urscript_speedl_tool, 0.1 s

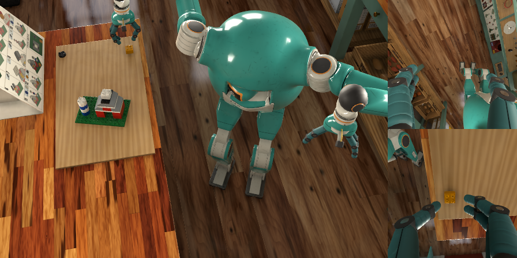R -300 1261 1309, -4 100 -1, -98 -4 -20, 44, tips 0 -31 146, 12 30 147, -12 30 147. L 402 1125 696, 0 100 -1, -96 0 29, 126, tips 0 75 145, 12 -74 147, -12 -74 147. Base. Camera 2158, -1 83 56, 100 1 0

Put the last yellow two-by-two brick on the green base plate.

speedl(in_tool([-0.015, -0.019, 0.047, 0.00, 0.00, 0.00]), a=5) # right
rq_move(167) # right
set_thumb([0.000, 0.000, 0.000]) # right
set_index([0.000, 0.000, 0.000]) # right
set_middle([0.000, 0.000, 0.000]) # right
speedl(in_tool([0.000, 0.000, 0.000, 0.00, 0.00, 0.00]), a=5) # left
rq_move(0) # left
set_thumb([0.000, 0.000, 0.000]) # left
set_index([0.000, 0.000, 0.000]) # left
set_middle([0.000, 0.000, 0.000]) # left
set_base([0.000, 0.000, 0.00])
